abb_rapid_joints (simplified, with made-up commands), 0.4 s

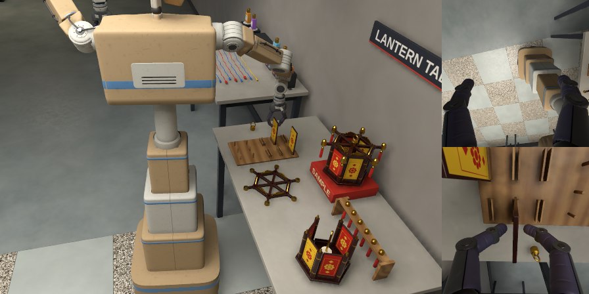R joints 30 58 -65 50 -50 -4 -25, 262 -571 131, 0 0 -100, -15 99 0, 25, tips 0 -21 146, 0 20 147. L joints 132 38 -112 112 -83 32 -111, 352 280 572, 0 0 -100, 0 -100 0, 126, tips 0 75 146, 0 -74 147. Torso joints 761. Base. Camera -1325 -131 1231, 78 -7 -62, -7 -100 2
T_ROB_R: MoveAbsJ [29.8,57.7,-64.7,49.9,-50.0,-3.6,-25.2], v10, fine, tool0;
T_ROB_R: g_MoveTo 24.8;
T_ROB_R: Set_thumb [0.0,-21.1,145.9];
T_ROB_R: Set_index [0.0,20.3,146.7];
T_ROB_L: MoveAbsJ [132.4,37.9,-112.3,111.8,-83.1,32.1,-110.7], v10, fine, tool0;
T_ROB_L: g_MoveTo 126.1;
T_ROB_L: Set_thumb [0.0,74.6,146.0];
T_ROB_L: Set_index [0.0,-74.0,146.6];
Set_torso [761.3];
Set_base [0.0,0.0,0.0];

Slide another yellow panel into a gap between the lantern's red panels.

T_ROB_R: MoveAbsJ [29.7,57.7,-64.8,49.9,-49.4,-3.5,-25.7], v10, fine, tool0;
T_ROB_R: g_MoveTo 12.6;
T_ROB_R: Set_thumb [0.0,-13.9,145.9];
T_ROB_R: Set_index [0.0,13.6,146.7];
Set_base [0.1,0.1,0.0];
